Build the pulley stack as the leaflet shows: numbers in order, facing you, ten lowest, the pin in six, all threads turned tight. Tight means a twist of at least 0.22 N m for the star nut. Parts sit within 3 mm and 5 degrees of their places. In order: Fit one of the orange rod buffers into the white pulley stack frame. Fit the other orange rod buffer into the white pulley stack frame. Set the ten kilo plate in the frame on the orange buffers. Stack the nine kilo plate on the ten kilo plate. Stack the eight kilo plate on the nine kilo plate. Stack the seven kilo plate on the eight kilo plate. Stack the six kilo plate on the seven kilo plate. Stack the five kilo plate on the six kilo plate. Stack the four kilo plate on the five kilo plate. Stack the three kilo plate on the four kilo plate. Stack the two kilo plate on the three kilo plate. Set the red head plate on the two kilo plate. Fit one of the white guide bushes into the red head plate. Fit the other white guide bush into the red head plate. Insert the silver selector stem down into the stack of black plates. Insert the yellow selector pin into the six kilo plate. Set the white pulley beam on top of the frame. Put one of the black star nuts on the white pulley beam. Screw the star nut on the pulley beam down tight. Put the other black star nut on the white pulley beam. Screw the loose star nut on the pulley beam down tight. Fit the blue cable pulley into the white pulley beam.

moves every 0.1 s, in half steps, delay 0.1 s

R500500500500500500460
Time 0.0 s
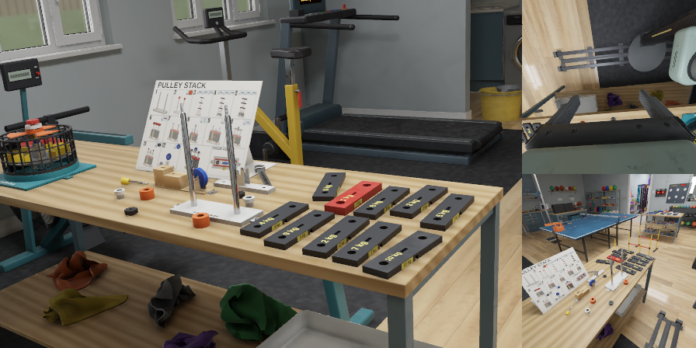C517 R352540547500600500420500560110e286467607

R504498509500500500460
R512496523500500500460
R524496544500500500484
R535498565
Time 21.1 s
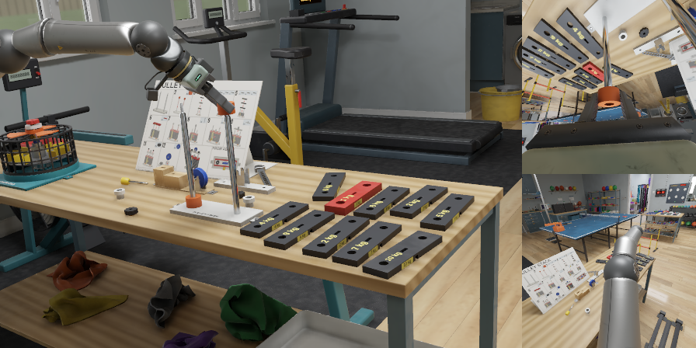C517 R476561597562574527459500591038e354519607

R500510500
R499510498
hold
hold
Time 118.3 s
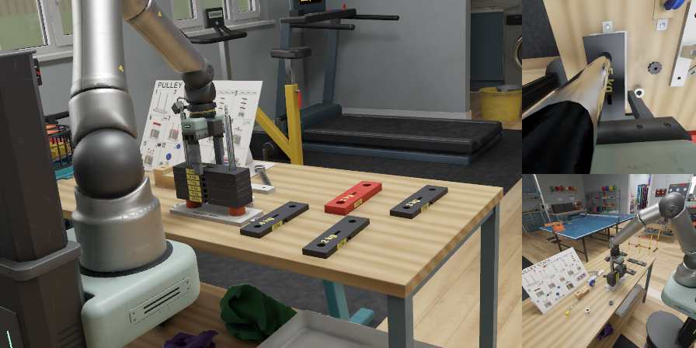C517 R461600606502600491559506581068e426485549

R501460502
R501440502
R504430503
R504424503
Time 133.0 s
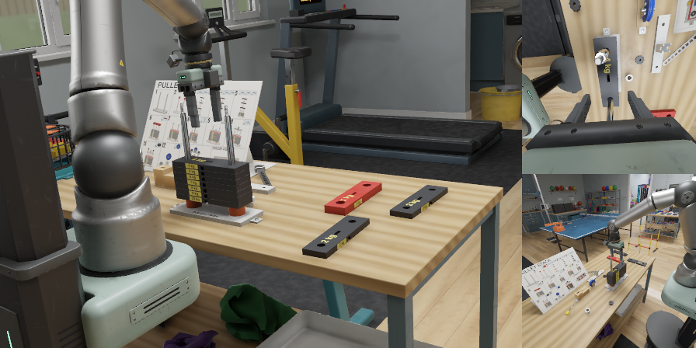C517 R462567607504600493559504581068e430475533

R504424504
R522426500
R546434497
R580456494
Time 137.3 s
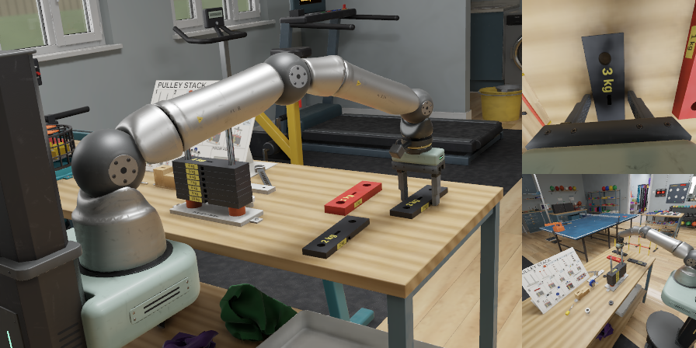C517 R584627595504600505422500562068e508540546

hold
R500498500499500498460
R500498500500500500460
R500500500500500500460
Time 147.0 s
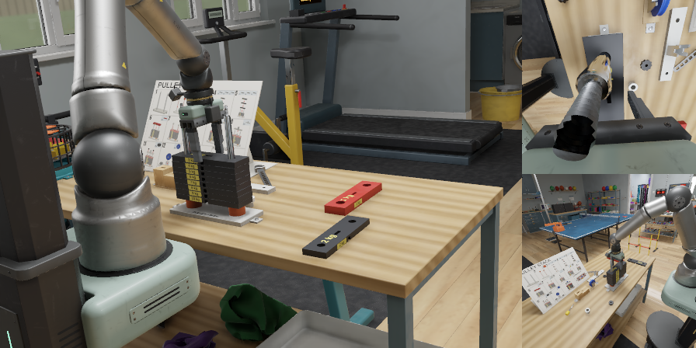C517 R461590607505600496559500580068e430480541

R500430500
R499424498
R500424500
R500424500
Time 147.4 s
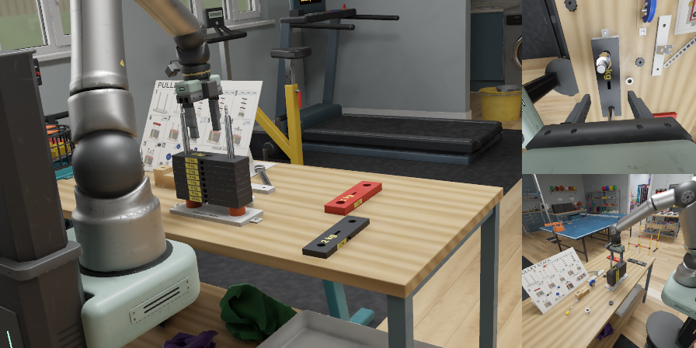C517 R461575607505600496559500581068e430476534

R500424500
R500424500
R505426497497498499500
R524430481497484499500
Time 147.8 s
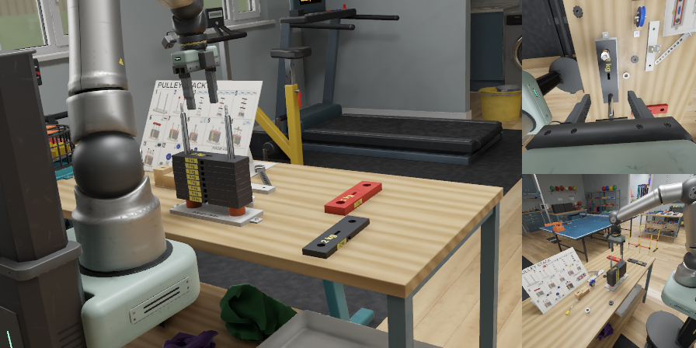C517 R461558607505600496559500581068e431473528

R548440462500468500500
R570464447501452502500
R580492437500442500500
R588514431499440498500
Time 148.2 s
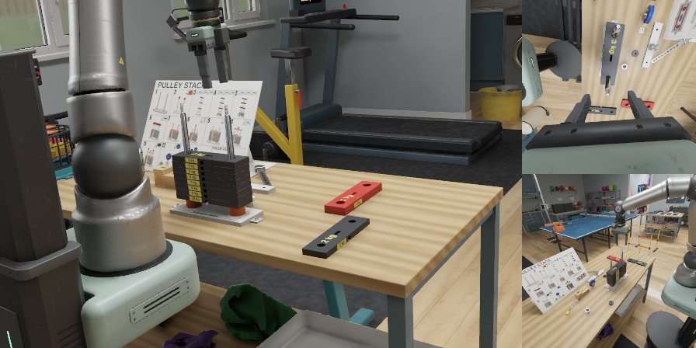C517 R475548596506600498529500596068e436469516

R591524427500442500500
R590534430500444500500
R588542431500446500500
R585552433499450498500
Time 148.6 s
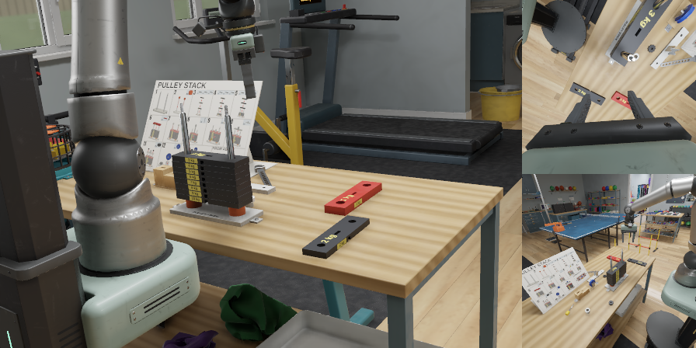C517 R493554582506600501492500600068e440467511

R584560435499452498500
R579566438500452500500
R576572442500452500500
R571580444499452498500
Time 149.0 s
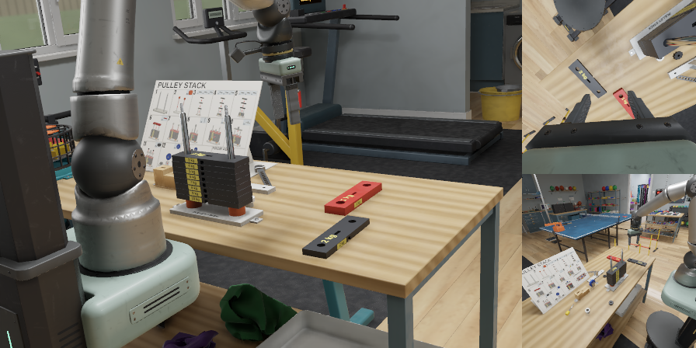C517 R513570567505600504452500588068e447469514

R564586450499454498500
R556594456499456498500
R549602460500458500500e563532545
R538604470500464500500
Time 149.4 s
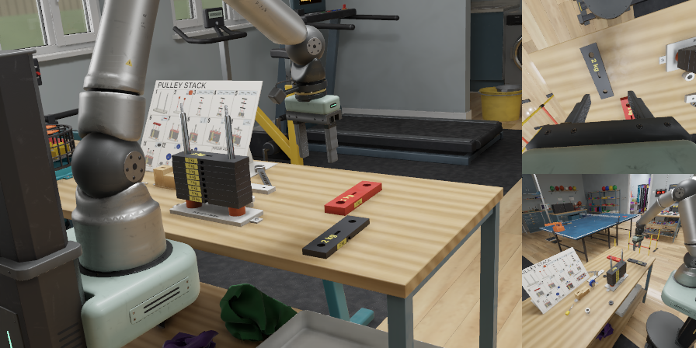C517 R525590556504600505426500567068e460475524

R529602477499474498500
R517590485500484500500
R510572493502492499500
R504548498
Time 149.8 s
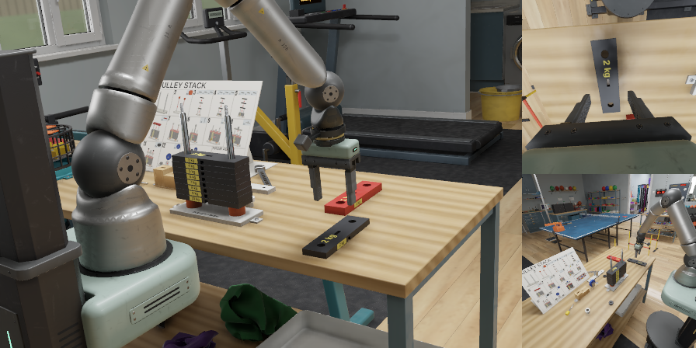C517 R530610553504600506417500557068e473483530

R500528500
R500512500
hold
hold
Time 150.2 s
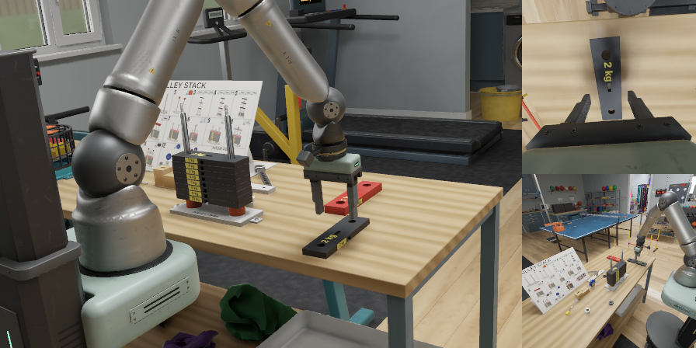C517 R530614553504600506417500556068e475484531

hold
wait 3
R500518500
R500536500
R500546500
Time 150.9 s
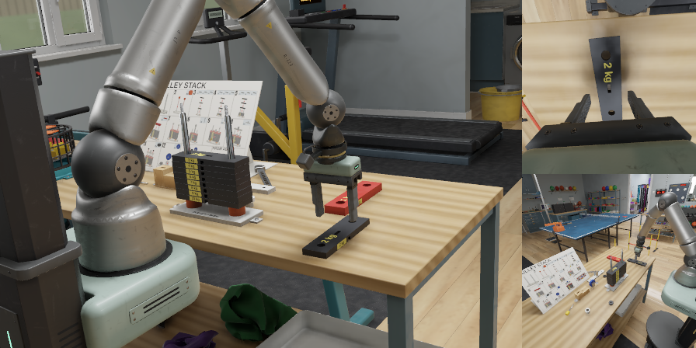C517 R530618553504600506417500556068e477486532

R498546501
R500538500
R500526500
R500512500
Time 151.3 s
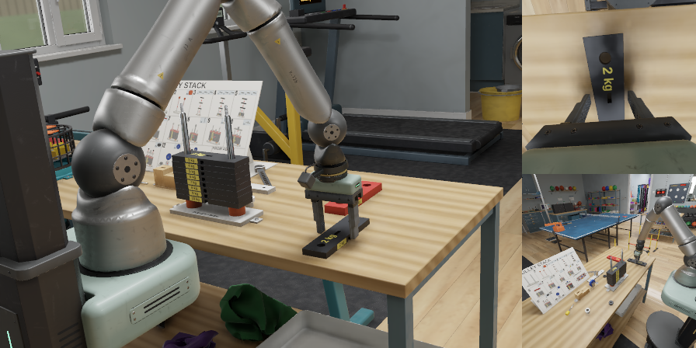C517 R530626553504600506417500556068e482491534

hold
hold
R500500500500500500460
R500500500500500500460
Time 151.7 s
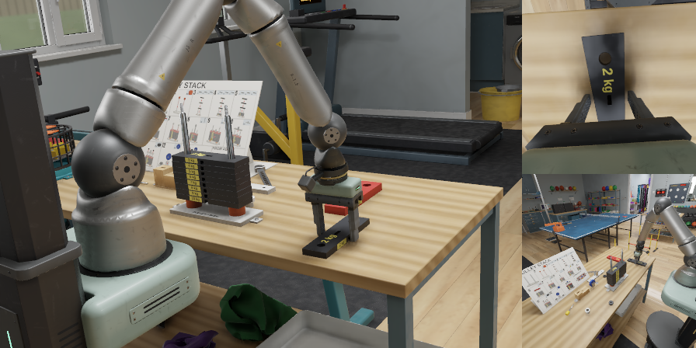C517 R530626553504600506417500556067e483491534

R500500500500500500460
R500500500500500500490
R500498500500500500490
R500484500500500500490
R500466500
R503456501
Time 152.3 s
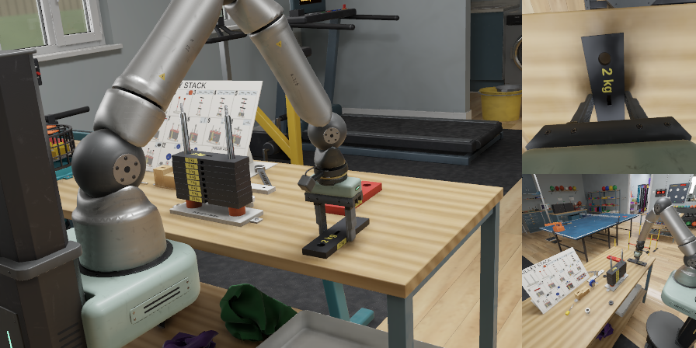C517 R530626553504600506417500556055e482491534

R500454500
R501468502
R500486500
hold
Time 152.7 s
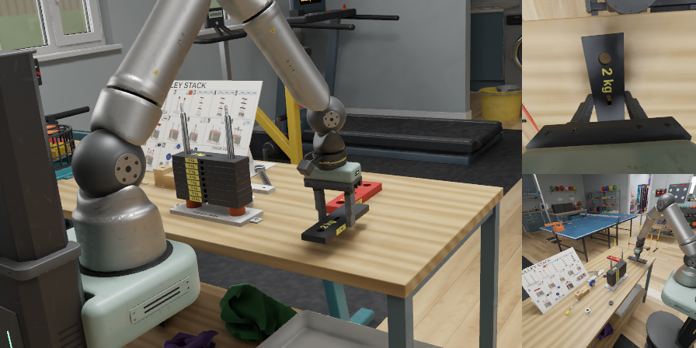C517 R530618553504600506417500556055e478486532

hold
R500474500
R498452501
R495426503500504500500
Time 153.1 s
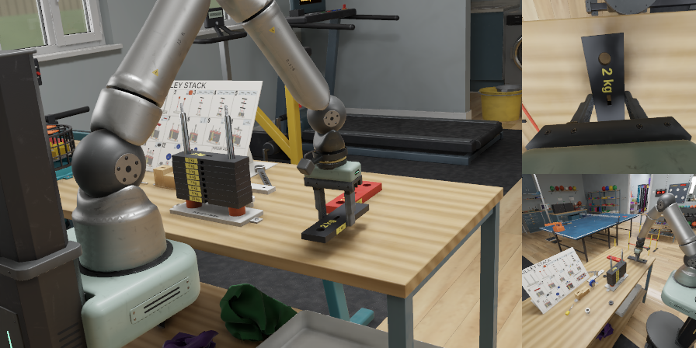C517 R530616553504600506417500556055e475484531

R490406507500510500500e437462482
R485392514500518500500e428460478
R478388518500526500500
R471388523502536499500
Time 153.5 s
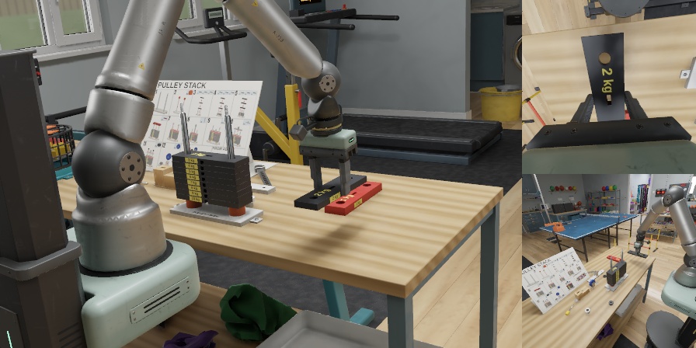C517 R528599555504600505422500562055e465478527

R462392530502542499500
R454398537500546500500
R449402541500548500500
R443408547500548500500
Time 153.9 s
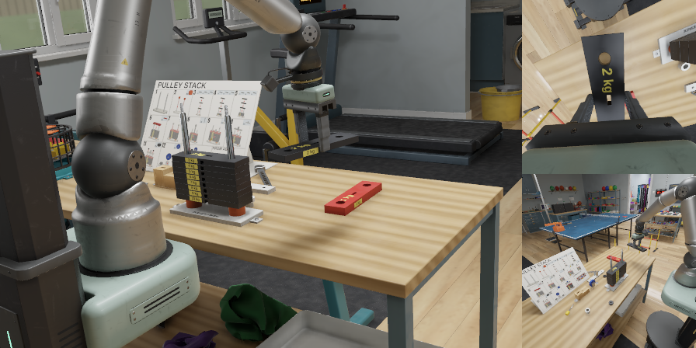C517 R519574562506600503449500586055e448470516

R437416552502548499500
R431424555502550499500
R426430557500552500500
R423438561500552500500
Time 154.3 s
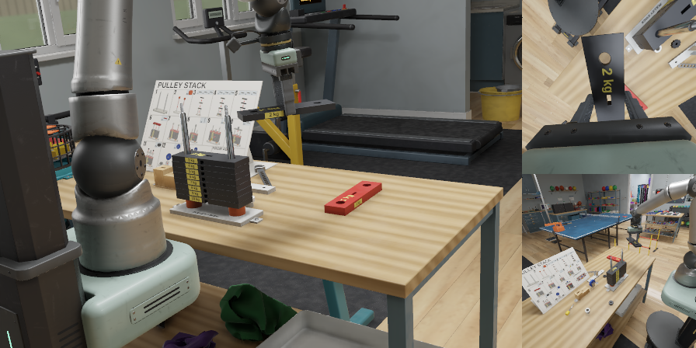C517 R505557573507600501485500599055e441467510

R420446565500554500500
R418456564500554500500
R418466564502554499500
R419476565502554499500
